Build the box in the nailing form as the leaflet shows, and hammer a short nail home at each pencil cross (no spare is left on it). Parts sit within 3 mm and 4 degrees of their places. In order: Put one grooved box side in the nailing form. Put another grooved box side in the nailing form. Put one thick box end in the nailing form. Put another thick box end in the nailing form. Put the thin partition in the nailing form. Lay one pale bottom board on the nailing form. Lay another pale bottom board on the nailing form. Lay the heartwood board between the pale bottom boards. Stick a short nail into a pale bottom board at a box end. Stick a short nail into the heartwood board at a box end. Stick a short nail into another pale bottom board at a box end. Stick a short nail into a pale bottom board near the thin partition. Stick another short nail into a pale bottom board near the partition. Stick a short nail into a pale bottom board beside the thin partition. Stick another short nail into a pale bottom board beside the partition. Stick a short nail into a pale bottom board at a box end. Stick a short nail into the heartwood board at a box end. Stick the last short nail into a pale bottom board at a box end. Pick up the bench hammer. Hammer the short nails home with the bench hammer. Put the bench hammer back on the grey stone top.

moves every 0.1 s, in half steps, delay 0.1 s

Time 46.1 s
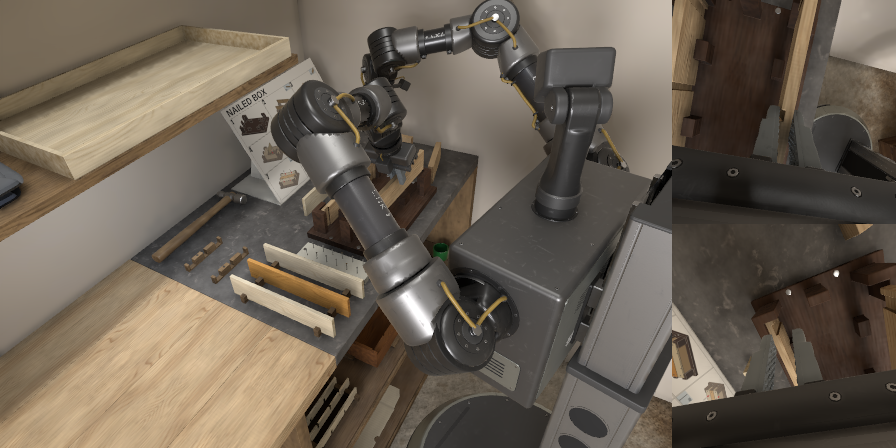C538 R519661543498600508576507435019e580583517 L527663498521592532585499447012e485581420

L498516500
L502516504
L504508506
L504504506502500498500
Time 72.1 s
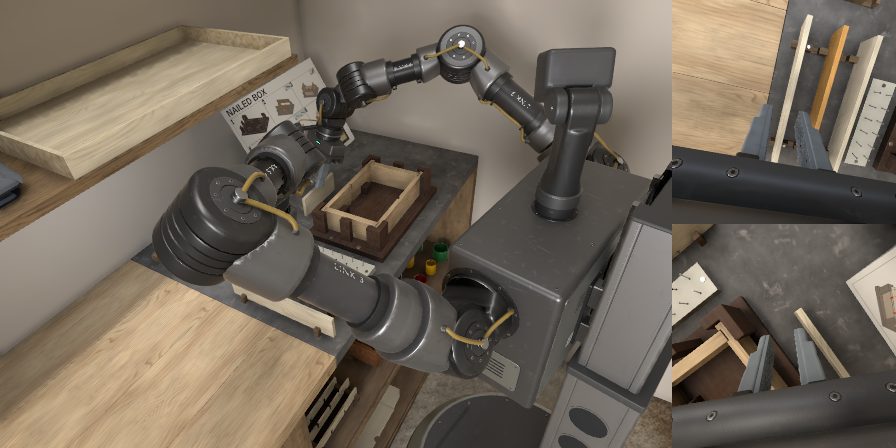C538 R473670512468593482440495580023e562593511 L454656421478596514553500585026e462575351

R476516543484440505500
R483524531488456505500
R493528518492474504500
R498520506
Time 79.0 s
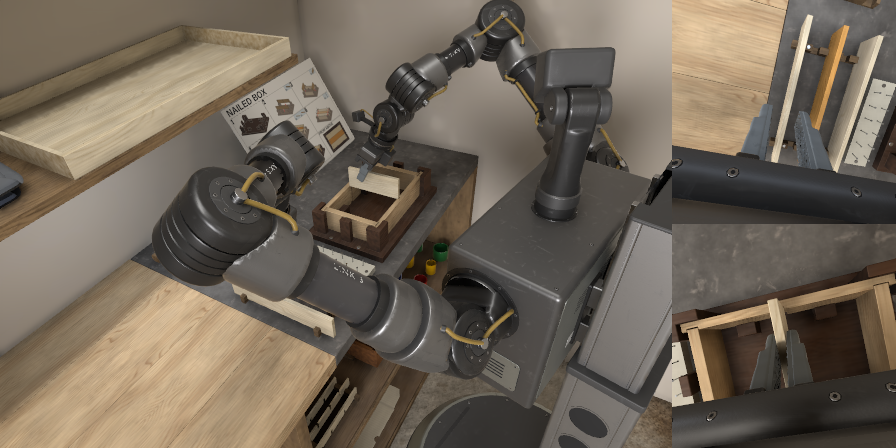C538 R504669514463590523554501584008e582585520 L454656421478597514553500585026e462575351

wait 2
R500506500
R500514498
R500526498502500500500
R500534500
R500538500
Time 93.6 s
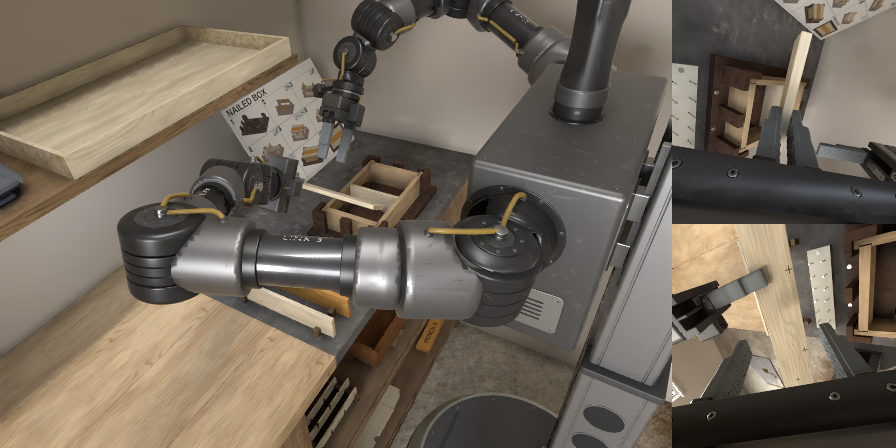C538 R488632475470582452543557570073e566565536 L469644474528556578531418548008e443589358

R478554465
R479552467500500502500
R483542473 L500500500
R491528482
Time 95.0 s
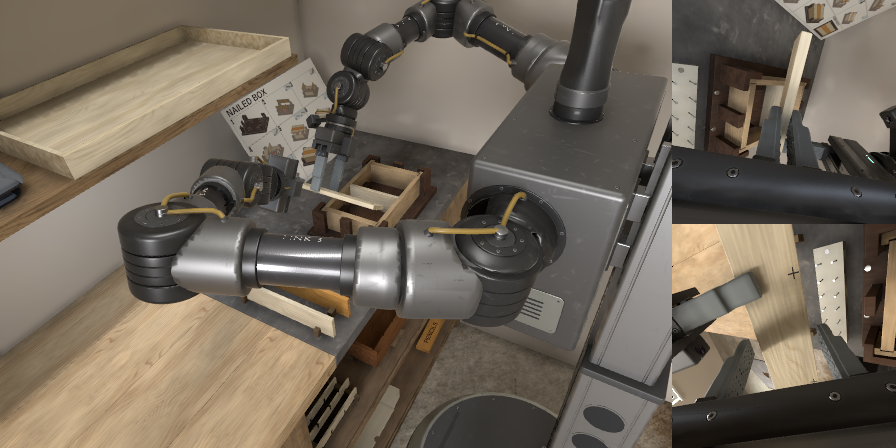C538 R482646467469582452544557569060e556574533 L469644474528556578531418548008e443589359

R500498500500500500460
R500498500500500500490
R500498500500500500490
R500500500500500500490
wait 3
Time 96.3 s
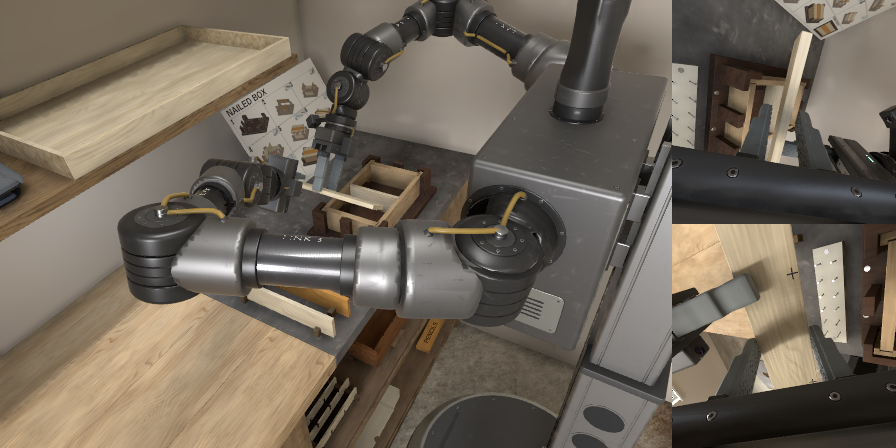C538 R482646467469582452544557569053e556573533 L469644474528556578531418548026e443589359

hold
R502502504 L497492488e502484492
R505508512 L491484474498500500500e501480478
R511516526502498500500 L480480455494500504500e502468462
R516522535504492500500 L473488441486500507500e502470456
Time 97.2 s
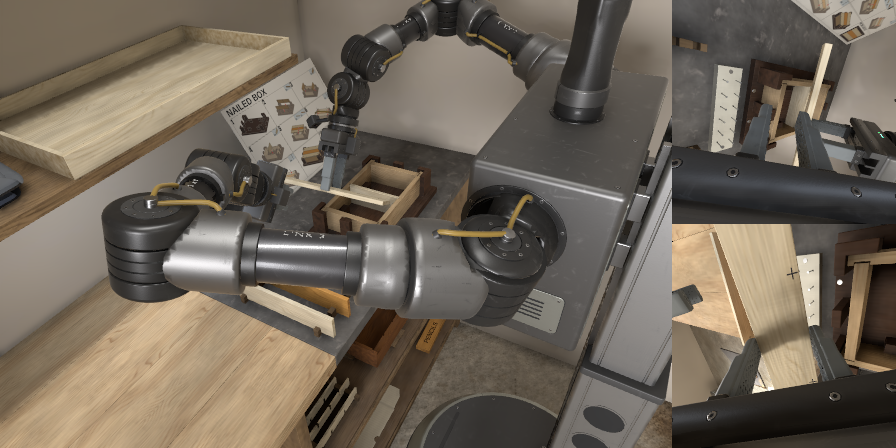C538 R486651476475585454533552579053e558573535 L462646460523570568538429560026e444581351

R518516537518462499500 L470556451463500524500
R518512535518464501500 L470554449465500524500
R518514537518462501500 L468554447465502524500
R518512535516464501500 L466550449465500522500
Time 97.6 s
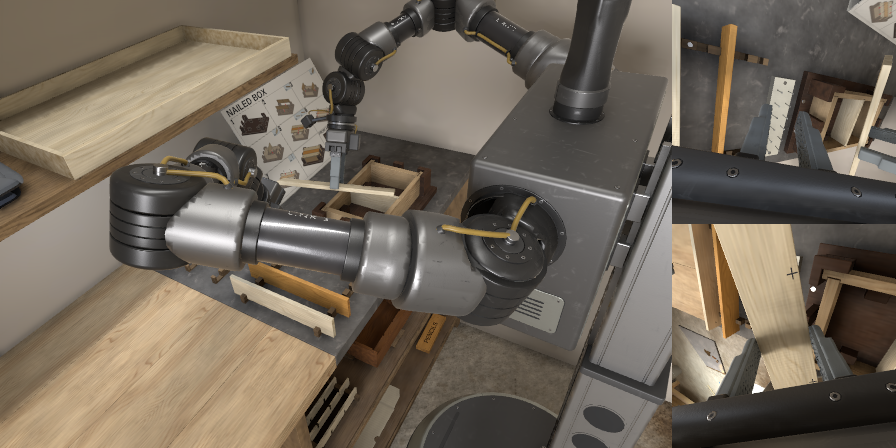C538 R489654483486590459511543590053e556570532 L456657450511586549547452574026e445575357

R518514537516462499500 L466550449465500524500
R520514539516462499500 L466552447463498524500
R518512539516462501500 L464550450465500524500
R518512539516464501500 L464546452467498521500
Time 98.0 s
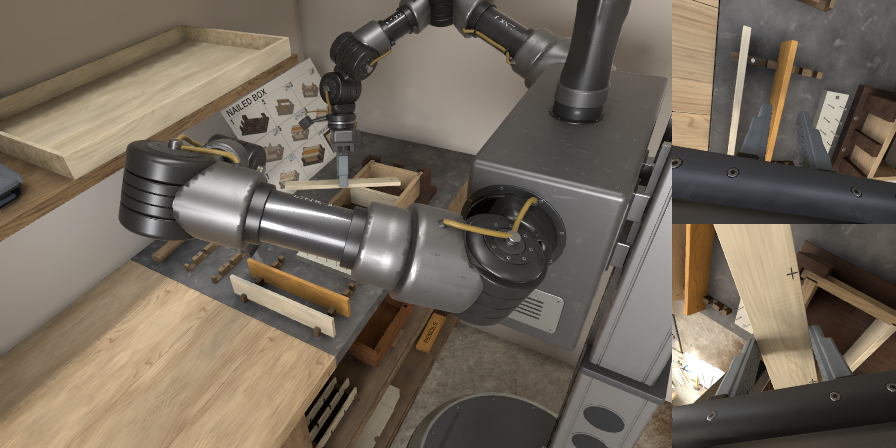C538 R493657490495594467487533594053e554566528 L449667440498596527552478582026e447571365

R518514537516464501500 L468538459471500519500
R518514537516462501500e492494490 L477528469477500515500e503514534
R516512537516462503500e494504496 L487514483
R516514539516462503500e496508500 L496506492496498504500
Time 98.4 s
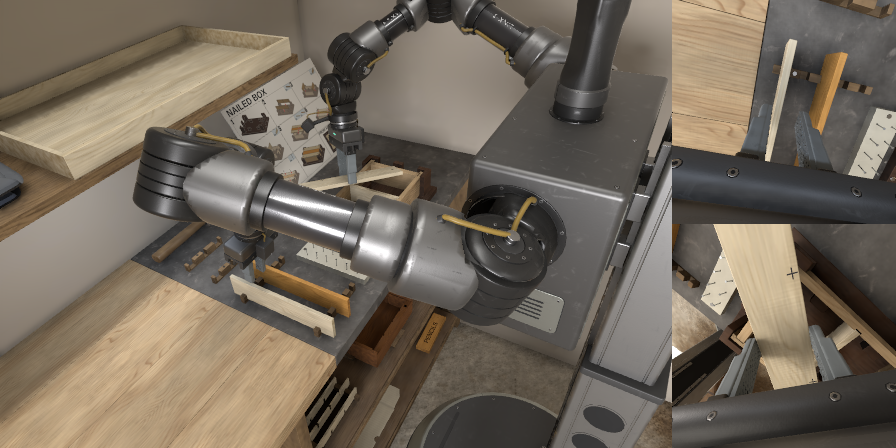C538 R495659497501597475467524591053e552563526 L444673433487599511554497584026e448572374

R516514537516462501500e496508500
R516514537516464501500e496508502
R514514537516464503500e498504500
R512514540516462503500e500504502
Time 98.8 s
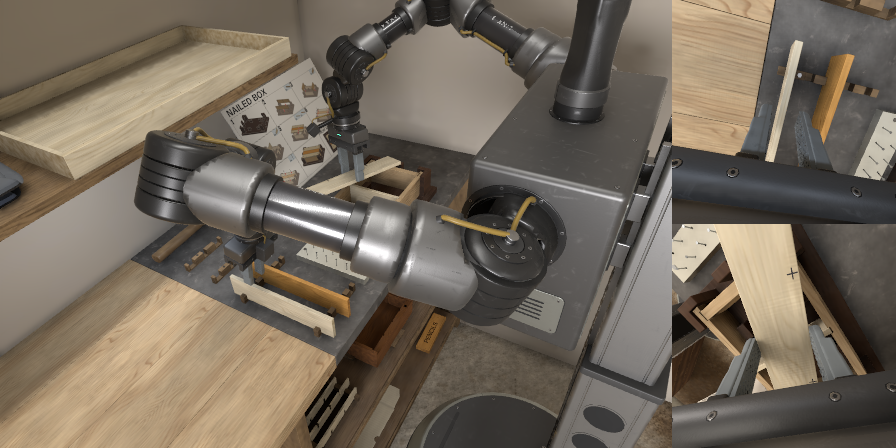C538 R499662505504599487442513580053e552565526 L443674432485598509553500585026e448573374

R510514540516462503500e502510506
R510514538514462503500e502516510
R508524536514464503500e505522514
R507530532512468503500e500522510
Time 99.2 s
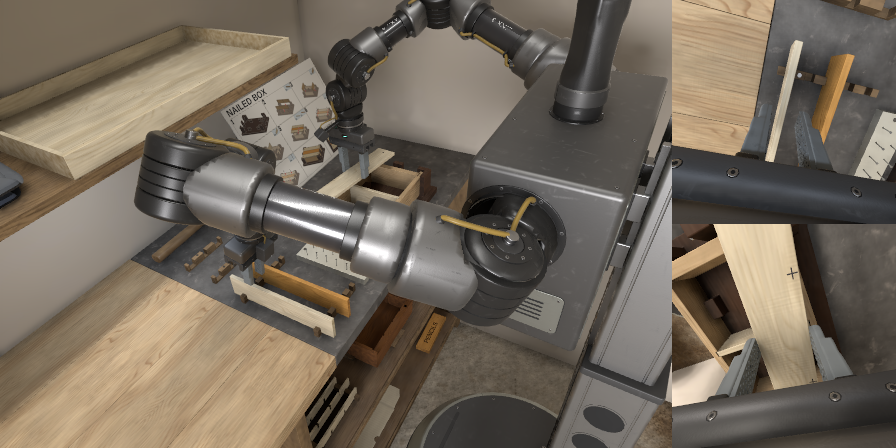C538 R501665513503600498423504563053e552566527 L443674432485598509553500585026e448573374

R505532522508480502500
R502530508
R500518500
hold
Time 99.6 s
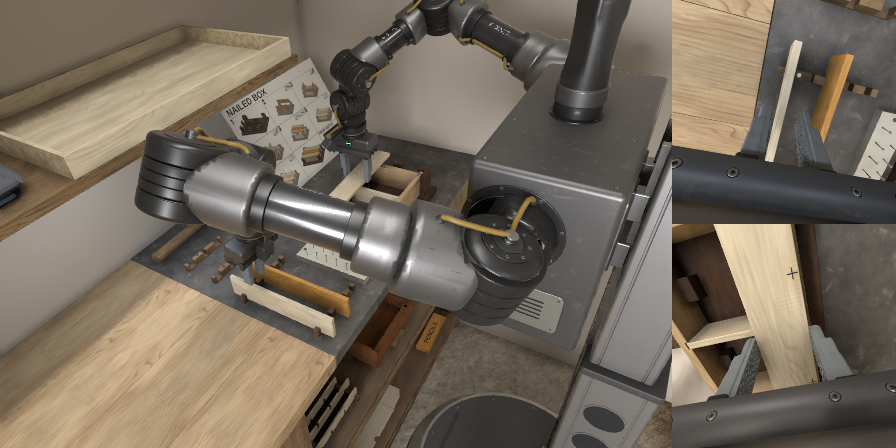C538 R501671516502600503416500554053e552571529 L443674432485598509553500585026e448573374

L500500500
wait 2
R498510500500498500500
R498518502
hold
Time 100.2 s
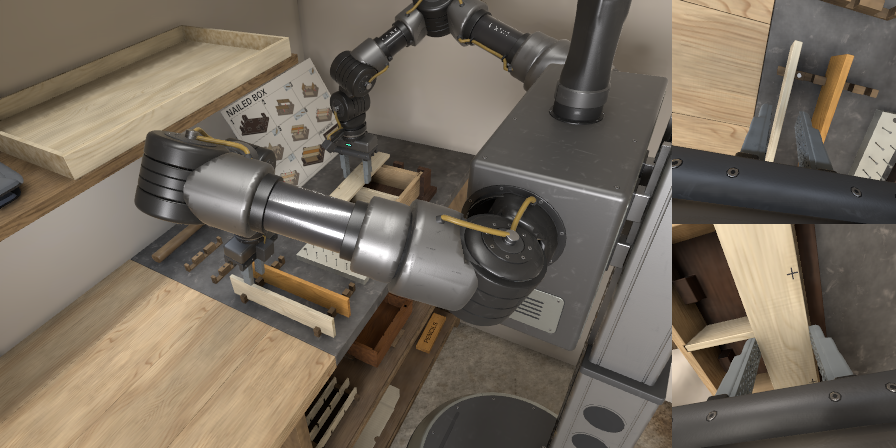C538 R501672516502600503416500554053e551571529 L443674432485598509553500585026e448573374

R500506500
R496500496
R494500492500500502500
R494500494498500502500
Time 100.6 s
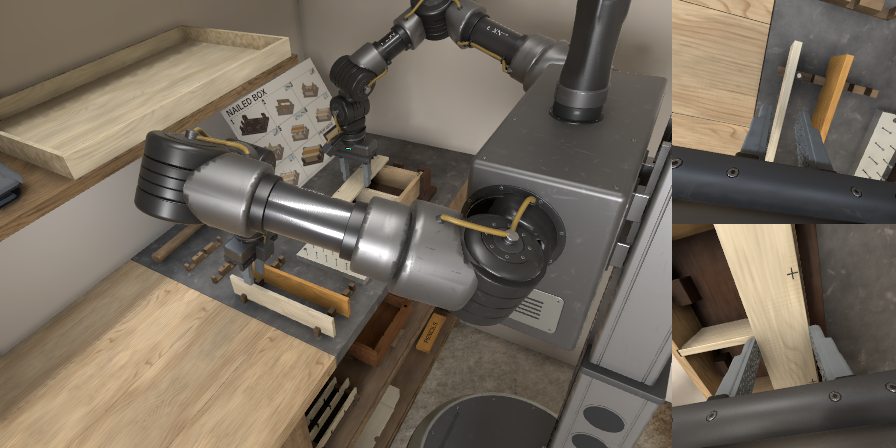C538 R501674516502600503415500553053e551573529 L443674433485599509553500585026e448573374

R498504498496500502500
R498504500496500502500
R496504500496500504500
R498506502
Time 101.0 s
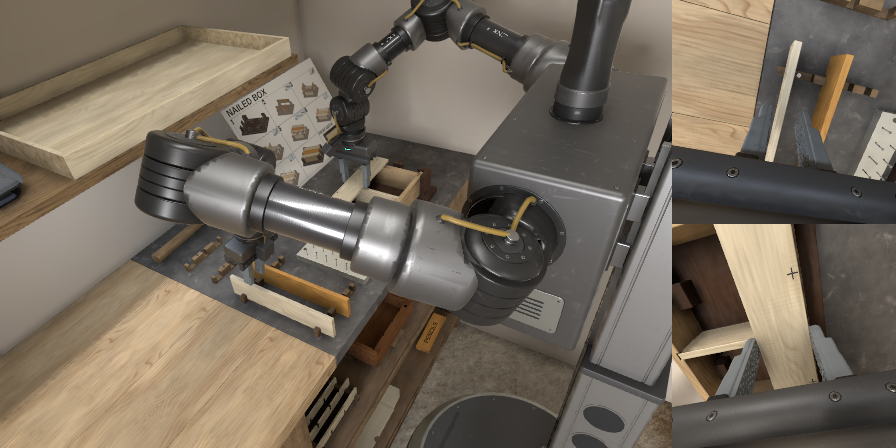C538 R500675516501600501415500553053e551574529 L443674433485598509553500585026e448573374

R498508502
hold
hold
R500500502500500500511
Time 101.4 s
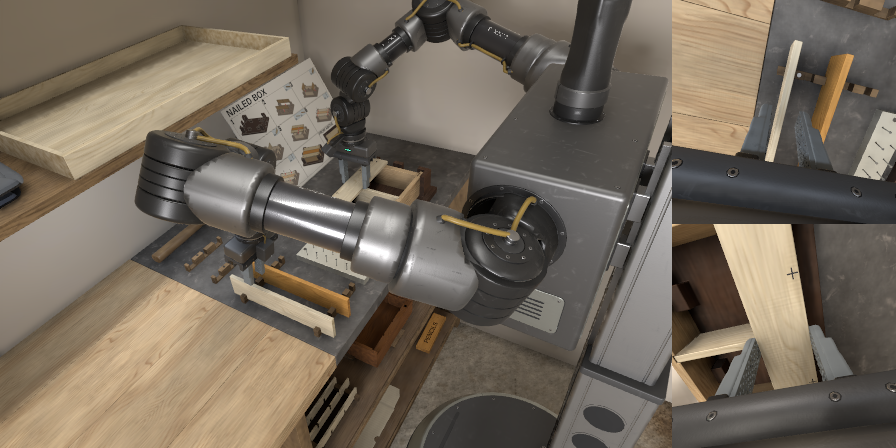C538 R500676516500600500415500553053e552575530 L443674432485598509553500585026e448573374

hold
hold
hold
hold
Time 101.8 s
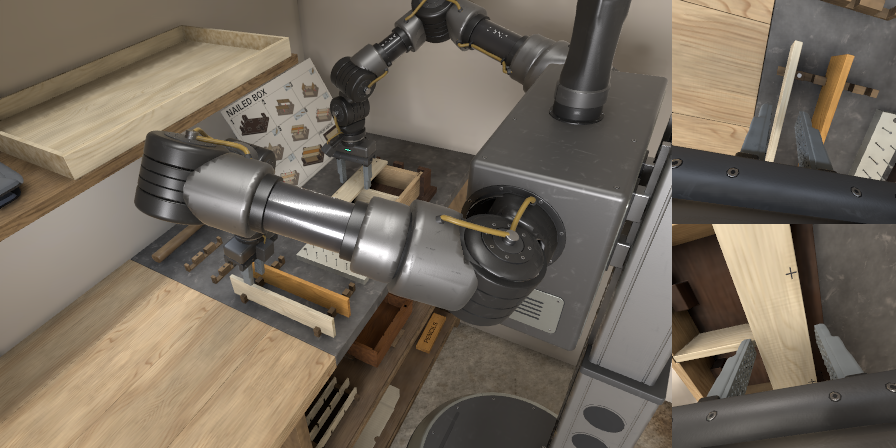C538 R500676516500600500415500553064e552575530 L443674432485599509553500585026e448573374

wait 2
L500508500
L500516500
L500528500
L500534500e492534502
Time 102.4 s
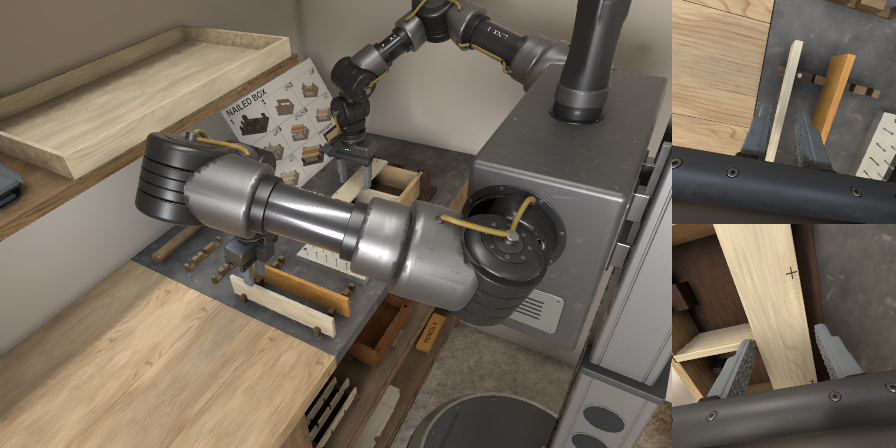C538 R500676516500600500415500553064e552575530 L443675432485599509553500585026e448574374

L500540500e490546500
L500540498e490546498
L500534498
L500522500500502500500
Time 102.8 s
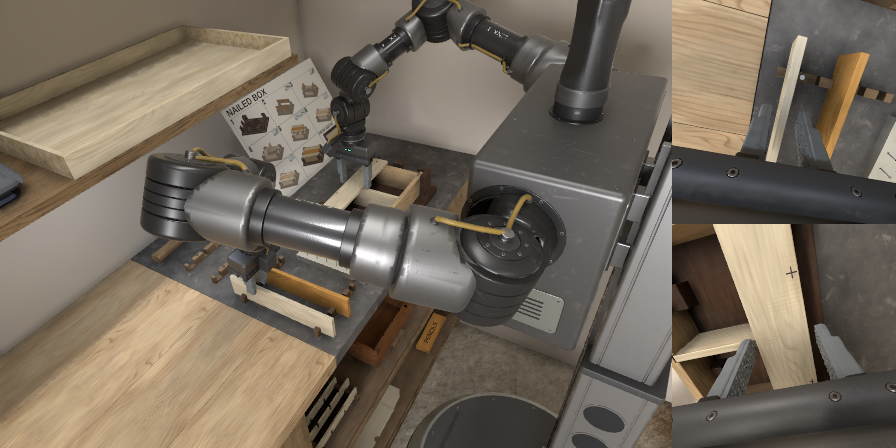C538 R500676516500600500415500553064e552575530 L443683432486599509553500585026e446582375

L502512500
hold
hold
hold
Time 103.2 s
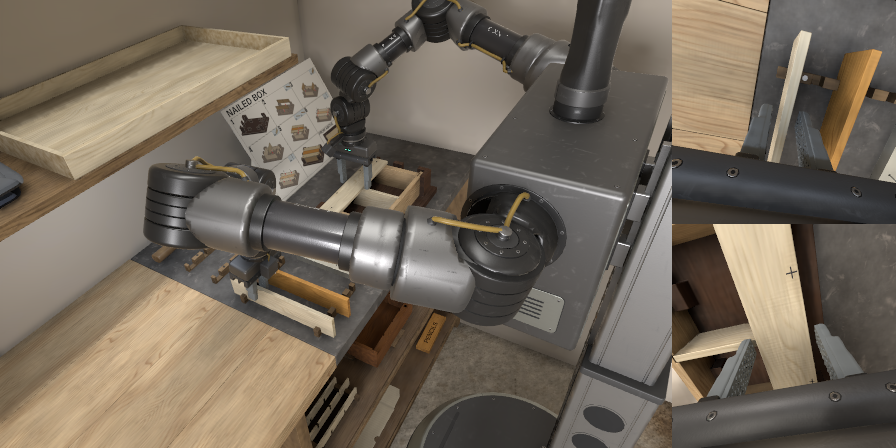C538 R500676517500600500415500553064e552575530 L443686432486599509554500584026e446584375

L500500500500500500474
hold
hold
hold
hold
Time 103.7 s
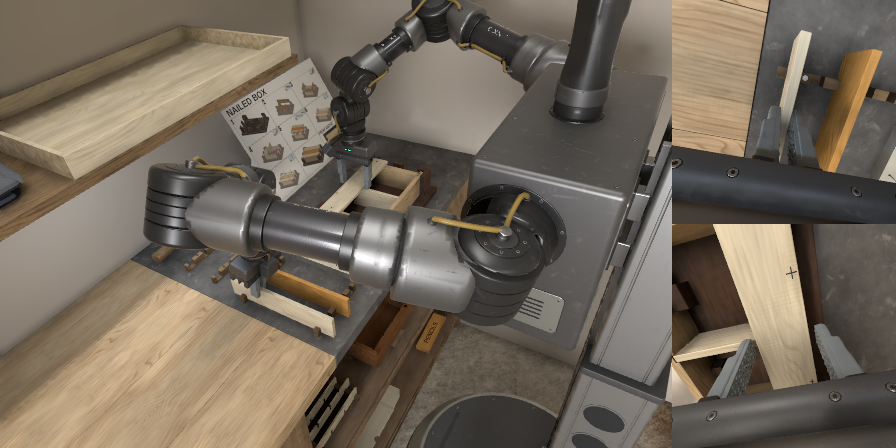C538 R500676516500600500415500553064e552575530 L443686432486599509554500584009e446584375

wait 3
R500486500500500500510 L500484500
R500470496500502500500 L502464502
R497454486496512498500 L509438514508500496500
R497452474490522498500 L519426527516500489500
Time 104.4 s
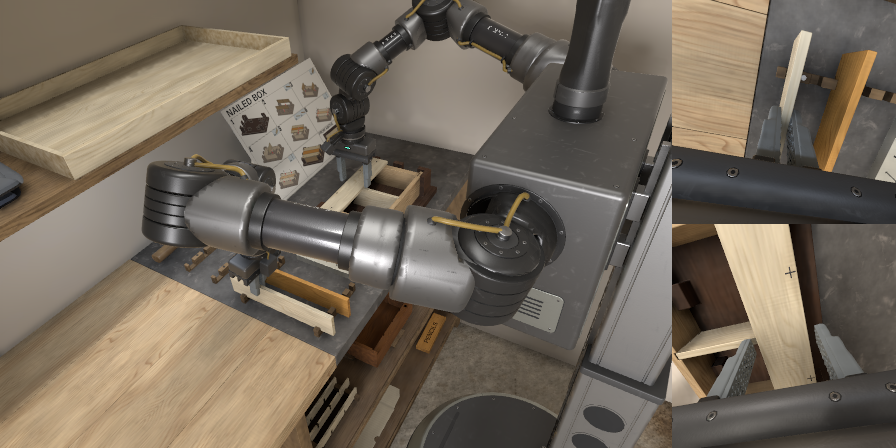C538 R500673516500600500415500553064e552573530 L443683433486599509554500584008e446582374

R493456466486532499500 L530426545525500483500
R492466462486536499500 L534436555529500481500
R490470462484538497500 L539442564533500479500e494496464
R490472464484536497500 L541448564533500477500e495502470
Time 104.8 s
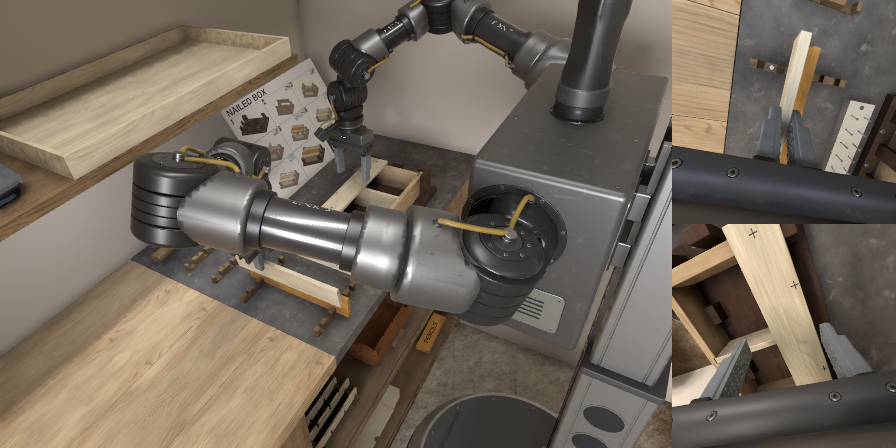C538 R499665511500600493427505568074e554570530 L448670440494597523553483583008e446578368

R490470464484536497500 L541452564535500476500
R492470464484536499500 L541454564535500478500
R490470462484536499500 L539456564535500478500
R490470464484536497500 L539460562533500479500
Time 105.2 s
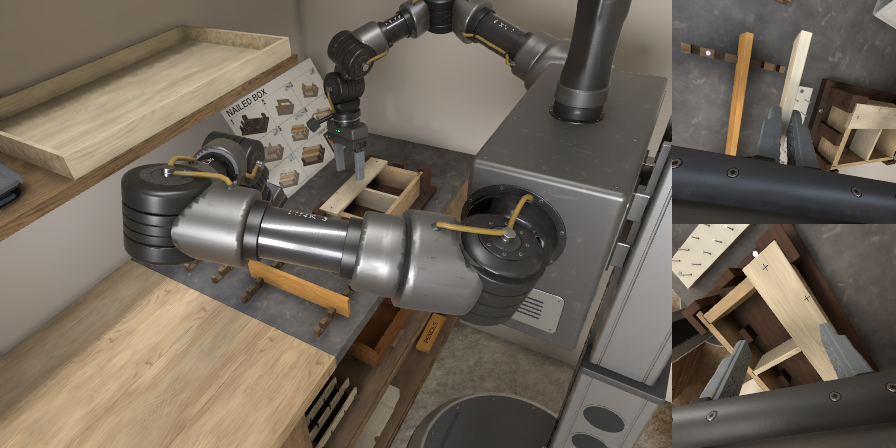C538 R497659504499598482446514583074e555570531 L456660453508589544548458576008e445579363

R491470466484536497500 L537460560535500476500
R491470466484536497500 L537460556535500476500
R491470466484536497500 L536458554535500478500
R489468466484536497500 L534460553533500479500e496536492
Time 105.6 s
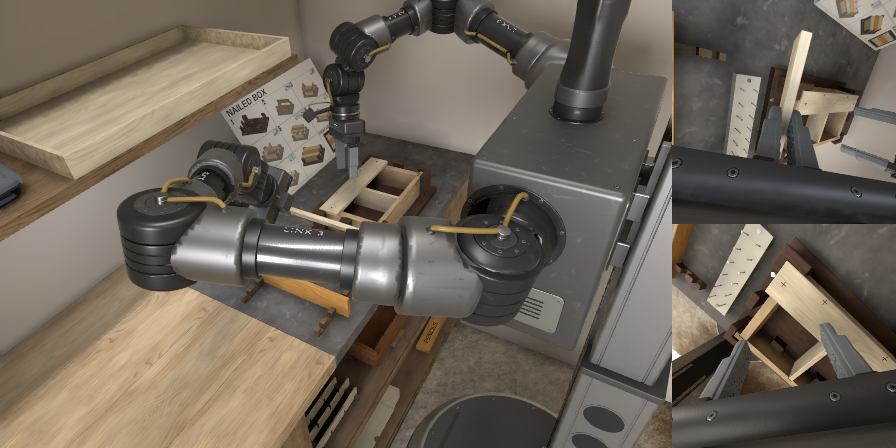C538 R495654497495596473468525591074e557571533 L463652465520575563540435564008e443587360

R491468468482536499500 L528466543529498483500e498534496
R491468468482536499500 L519474531521498487500
R491468468482536497500 L513484515514500493500
R489468466484536497500 L504494506
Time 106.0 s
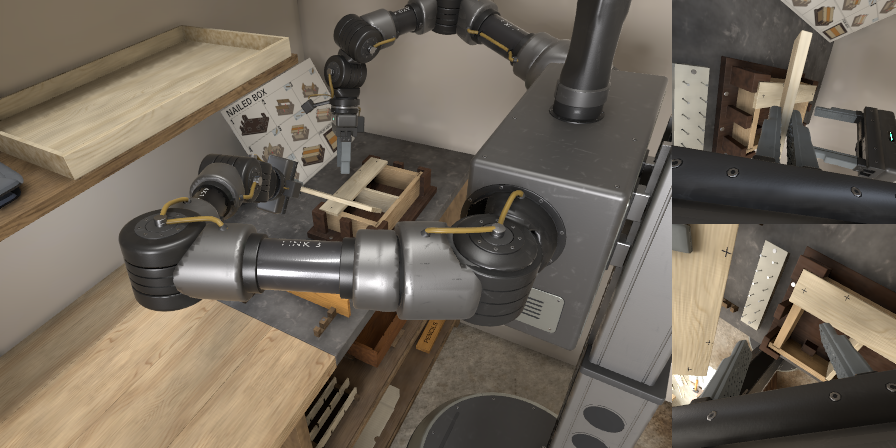C538 R493647491489592464491535593074e560573535 L468645473527559576532420551008e442593359

R489466466484536497500
R489466466482536497500
R491466468482536497500
R491464468482536497500
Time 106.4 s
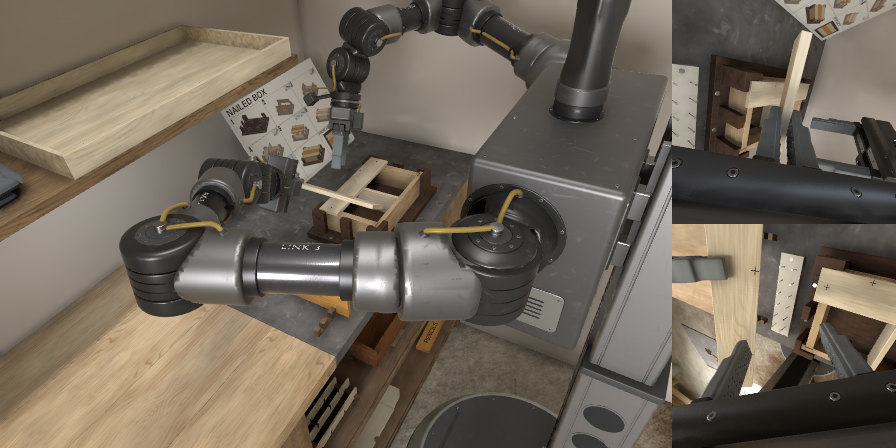C538 R491641484482589457514545588074e562575537 L469645474528556578531418548008e442594358

R489464468484536495500
R489466468484534495500
R491472472486528497500e508500504
R495478480488522499500
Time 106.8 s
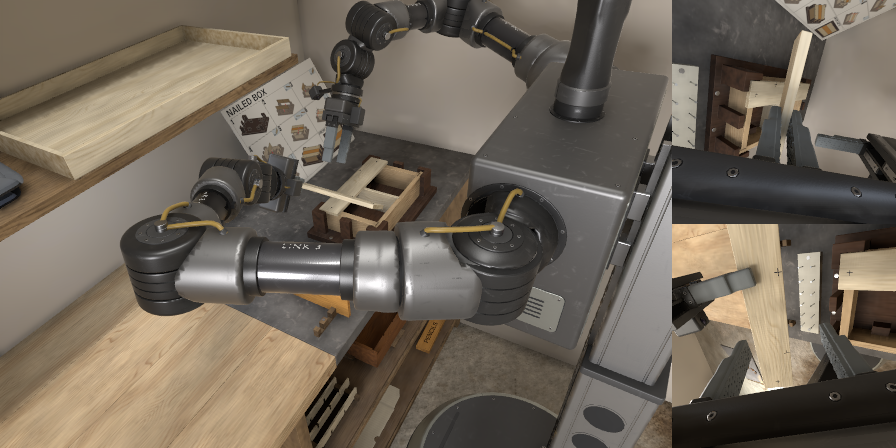C538 R489634478473584453536554576074e563576539 L469645474528557577531418548008e442594358

R498488490
hold
hold
L500500500500500498500
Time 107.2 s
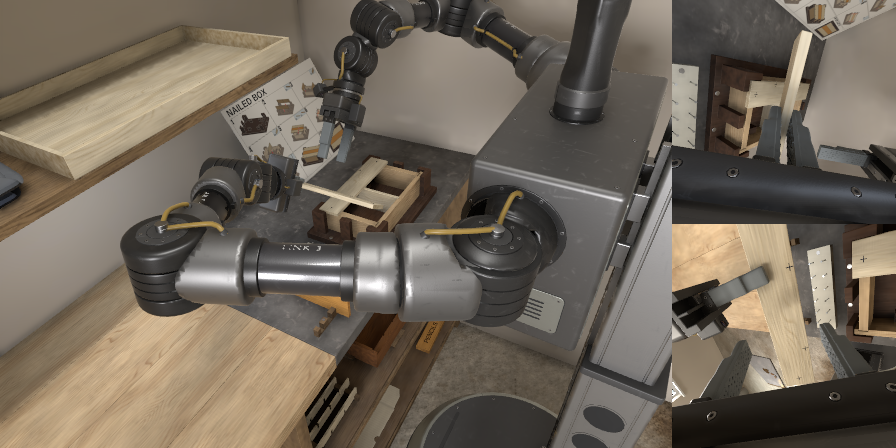C538 R488631476469582452543557570074e564576539 L469645474528557577531418548008e442594358

hold
hold
R496510494
R489526484500502500500
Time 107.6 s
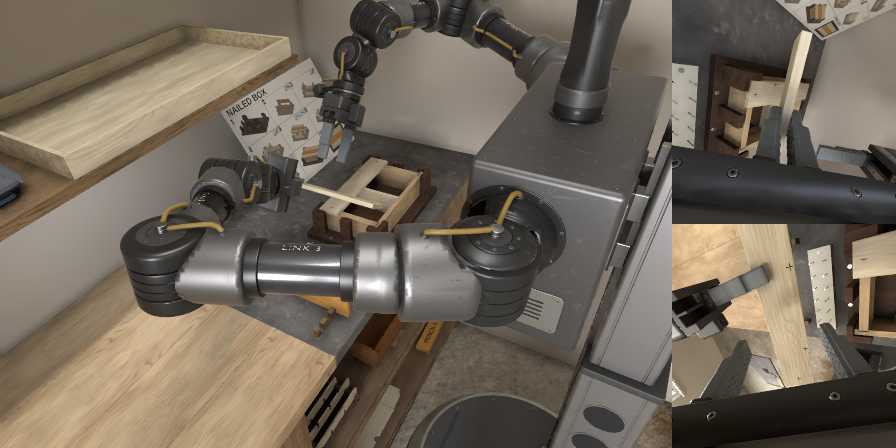C538 R488632476469582451543557570074e564576539 L469645474529556577530418548008e442594358

R481546475
R477556469 L500500498
R479554469
R483542475
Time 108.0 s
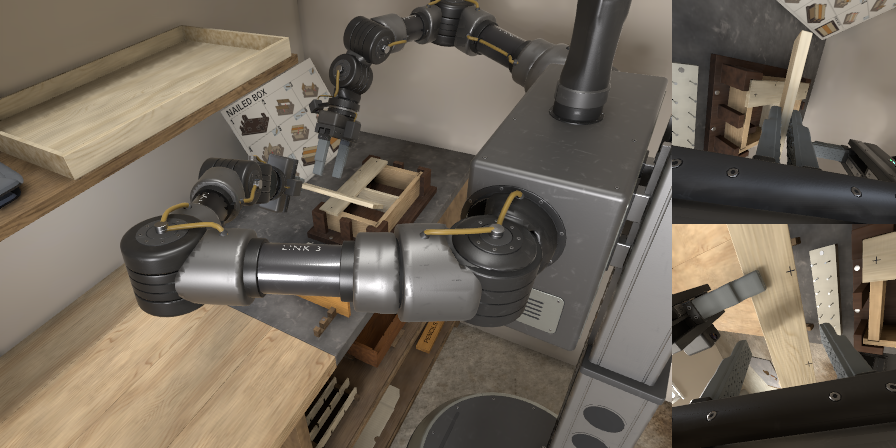C538 R484640471469582452544557569074e560581537 L469645474529556577531418549008e442594358

R489528482
R494518490
hold
hold
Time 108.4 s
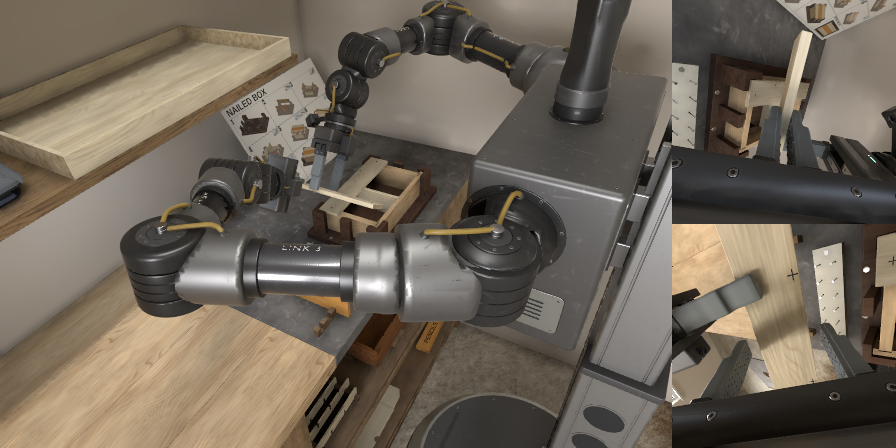C538 R482646468469582452544557569074e556585536 L469645474529556577531418548008e442594358

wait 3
R500500500500500500460
R500500500500500500460
R500500500500500500460
R502500498500500500460
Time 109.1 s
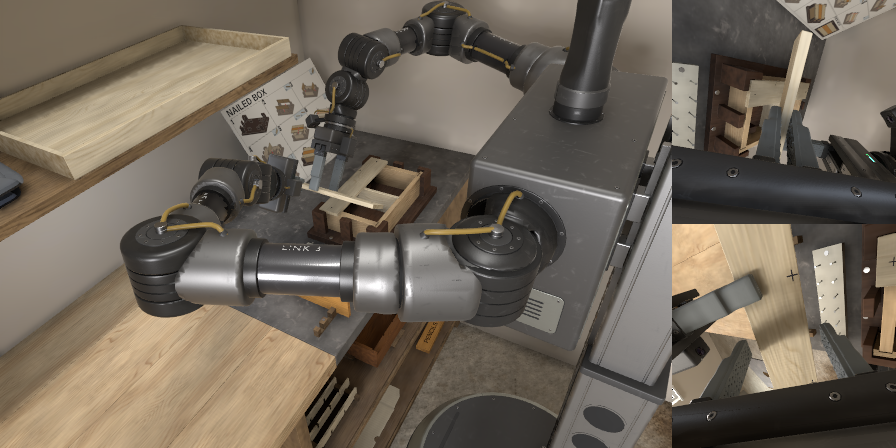C538 R482646468469582452544557569068e555586536 L469645474529556577530418548008e442594358

R502500498500500500460
R502500500500500500490
R500500500500500500490
R500500500500500500490
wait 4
L500498500500500500518
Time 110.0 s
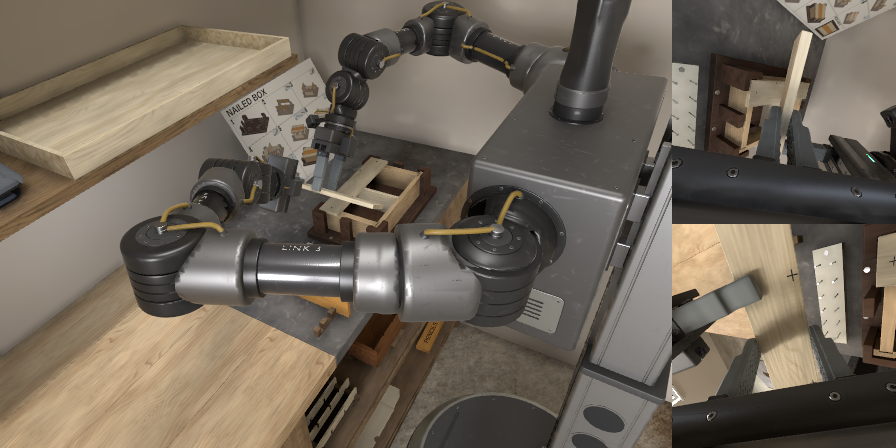C538 R482646468469582452544557569053e555586536 L469645474529556577531418548008e442594358

hold
hold
hold
hold
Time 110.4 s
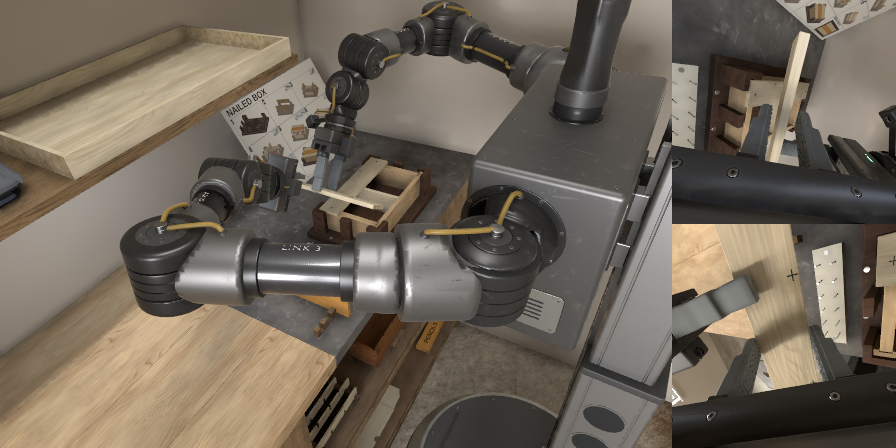C538 R482646467469582452544557569053e555586536 L469644474529556577531418548026e442594358

hold
R502502506 L497492488
R507508512 L491484474498500500500
R513516523500504498500 L482482457494500504500
R517522531502508496500 L478490447486500509500
R524520535504518490500 L478512451477500513500
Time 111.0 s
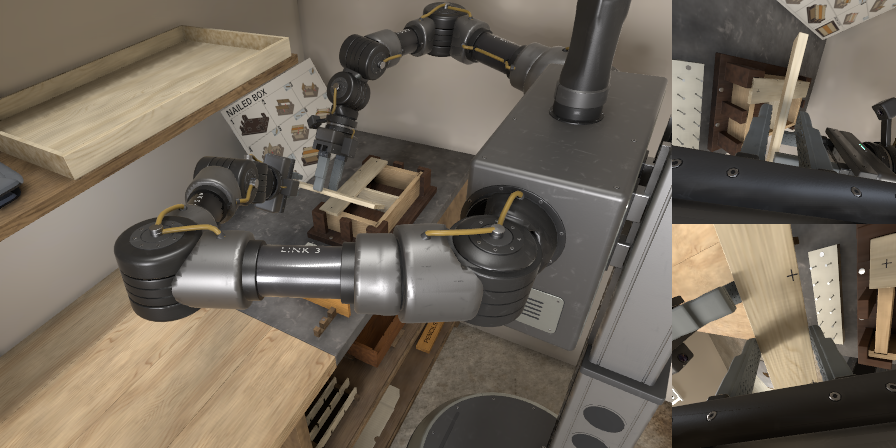C538 R483648470469582452544557569053e557587537 L467642470528558577531419550026e442592354

R529516529507528486500 L480536463469502517500
R531512527507534482500 L481552471465502520500e508454540
R531512525507536482500 L481554471465502522500e510458548
R531512525507536484500 L481552469465500522500
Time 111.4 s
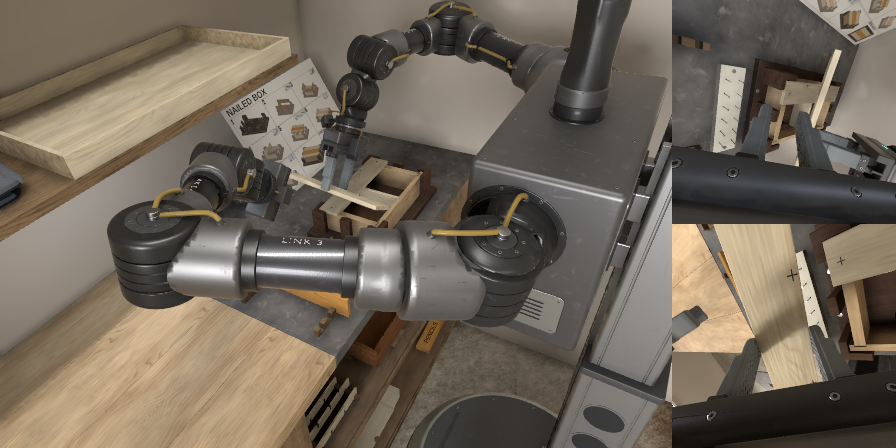C538 R488651476469586460560550562053e560586539 L463648461522573564539433563026e443585355

R533512525509536484500e504476498 L481552469465500524500
R533510525507536484500e504476498 L479552469465500524500
R533510523507536484500e500480496 L479552469465500524500
R533510525505536484500 L479554467465500524500
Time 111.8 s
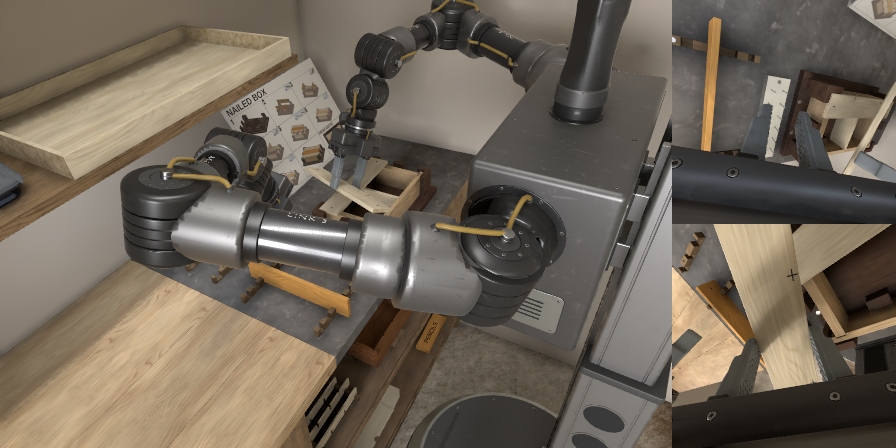C538 R493653480470591471576541550053e561583539 L460657456512587548547452574026e445579365

R533512525505536484500 L477552467465500524500
R533512525505538484500 L473550467465500524500
R535512522505538486500 L475548469467498523500
R535510522505538486500 L477540475473498521500
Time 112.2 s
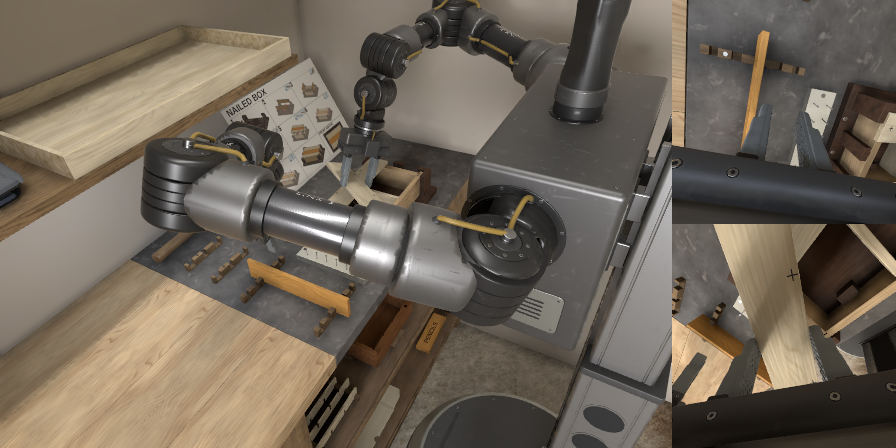C538 R501656485475595482592530527053e562581539 L455668449496597524553481583026e448576377

R535512524505538486500e502478496 L483530481479498517500
R533512525503538486500e502472494 L489514488488500509500
R533512525503538486500e504474496
R535512522501538486500e504478496
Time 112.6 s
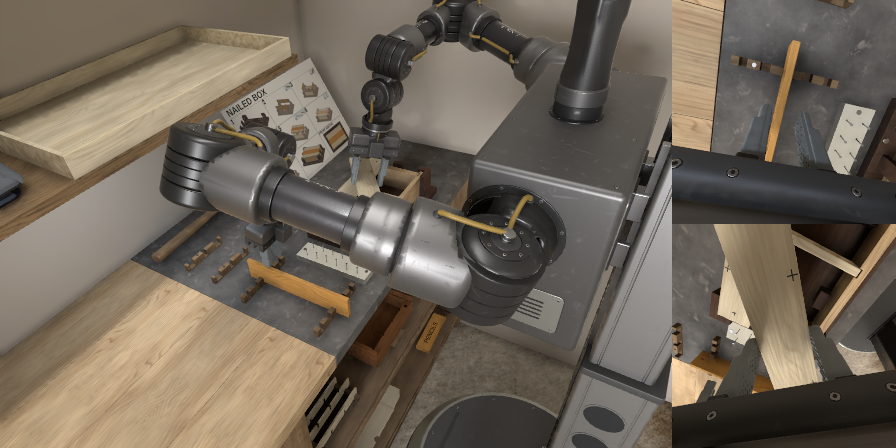C538 R507658490480598491598520503053e562578538 L451674445485598510553500585026e451577386

R535516522501538486500e504474494
R535516524501538486500
R535518524499536486500
R535518524499536486500
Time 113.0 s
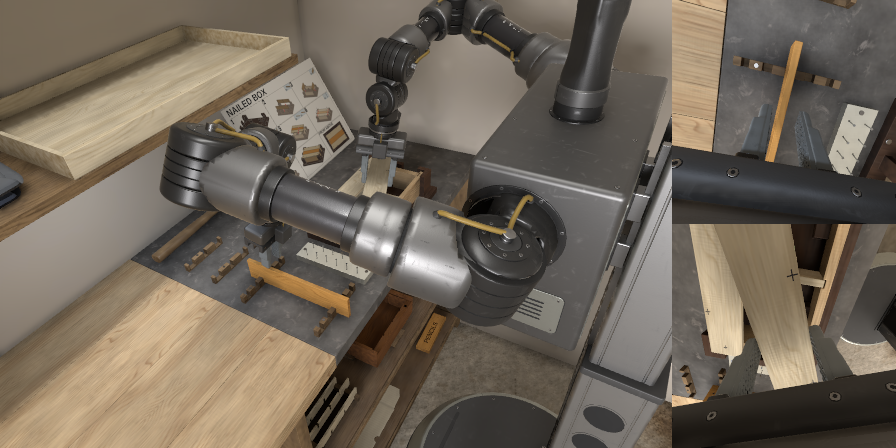C538 R514661495488599497597511478053e563574538 L451674445485598509553500585026e451577386

R533520525497538486500e510500506
R531528525497536488500e510494504
R527534523498532490500
R521536515500520492500
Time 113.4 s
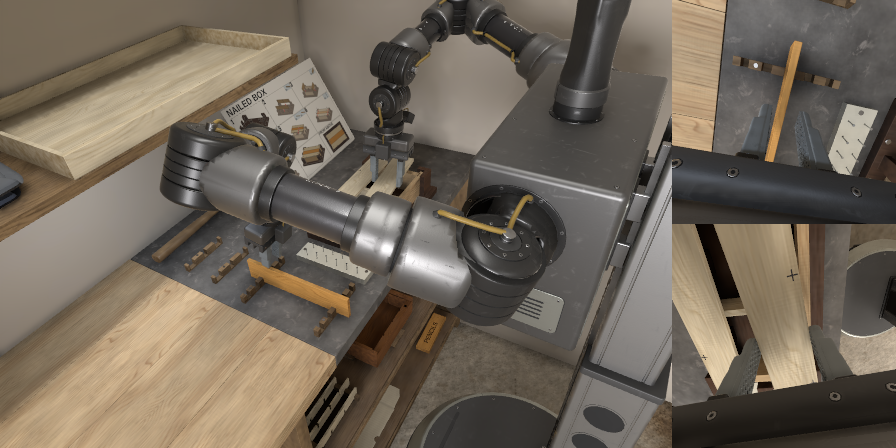C538 R519665499495600497590503457053e565574539 L451674445485598509553500585026e451577386

R508530506
R500518500
hold
hold
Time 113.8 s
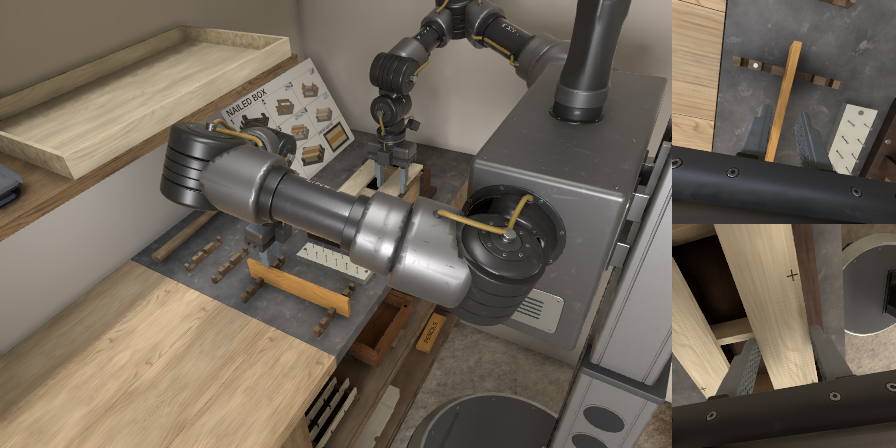C538 R522671501499600497585499447053e565577540 L451674445485598509553500585026e451577386

hold
L502500500
R500504502
R500514502500502502500
